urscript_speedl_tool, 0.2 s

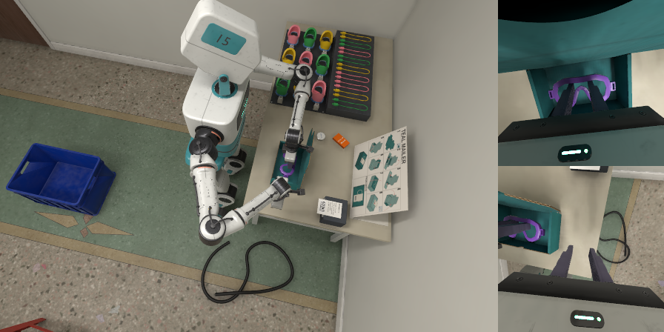R 165 1237 402, 10 98 15, -23 17 -96, 40. L 247 1310 616, 12 99 -3, -25 0 -97, 34. Base. Camera 2159, 2 91 42, 100 -2 0

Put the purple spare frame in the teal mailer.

speedl(in_tool([0.000, 0.000, 0.000, 0.00, 0.00, 0.00]), a=5) # right
rq_move(175) # right
speedl(in_tool([-0.009, 0.001, 0.135, 0.00, 0.00, 0.00]), a=5) # left
rq_move(194) # left
set_base([0.000, 0.000, 0.00])
